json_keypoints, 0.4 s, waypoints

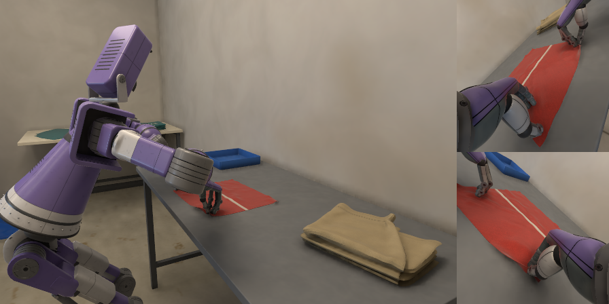R 405 -150 815, 0 0 -100, 94 33 0, 0, tips 13 40 124, 17 50 125, 3 49 125, -12 47 122. L 397 113 821, 2 -2 -100, -86 50 -2, 42, tips 15 -19 124, 21 -75 125, 4 -76 125, -13 -76 122. Base. Camera -15 -1122 1273, 45 87 -22, 89 -46 -1
{"right": {"points": [405.5, -149.9, 935.3, 395.9, -153.1, 815.3, 414.8, -146.4, 815.3], "thumb": [12.7, 39.6, 124.1], "index": [17.1, 49.5, 125.1], "middle": [3.0, 48.8, 125.1], "ring": [-12.2, 47.1, 122.0]}, "left": {"points": [394.6, 115.3, 940.6, 370.0, 129.0, 819.9, 423.3, 97.9, 821.3], "thumb": [15.0, -18.6, 124.3], "index": [21.4, -74.9, 125.3], "middle": [4.1, -75.7, 124.9], "ring": [-12.9, -76.0, 122.0]}, "base": [0.0, 0.0, 0.000]}

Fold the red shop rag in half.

{"right": {"points": [405.5, -150.4, 932.9, 395.8, -153.7, 813.0, 414.7, -147.1, 812.9], "thumb": [17.0, 60.2, 115.9], "index": [19.4, 36.2, 119.8], "middle": [4.1, 43.2, 122.3], "ring": [-12.2, 47.4, 122.0]}, "left": {"points": [394.8, 115.3, 938.2, 369.9, 129.6, 817.7, 423.3, 98.3, 818.8], "thumb": [14.6, -18.0, 124.6], "index": [21.5, -75.5, 125.8], "middle": [4.1, -75.8, 124.8], "ring": [-12.8, -75.4, 121.6]}, "base": [0.1, 0.0, 0.000]}
